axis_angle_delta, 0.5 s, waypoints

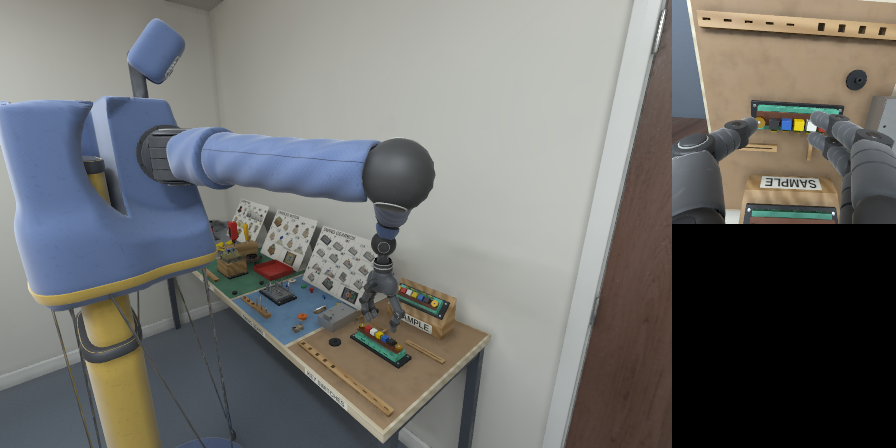R 541 -512 140, 1 0 -100, 1 100 0, 68, tips 0 -46 177, 15 44 178, -15 45 178. Base. Camera -179 -1102 720, 64 72 -26, 75 -67 -1

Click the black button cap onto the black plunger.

position: -3.5 2.5 1.6; rotation: 0.13 0.99 0.06 0.4; gripper: 7.0; thumb: 0.0 -0.1 0.0; index: 0.0 0.2 0.0; middle: 0.0 0.0 0.0
base: 0.0 0.0 0.0
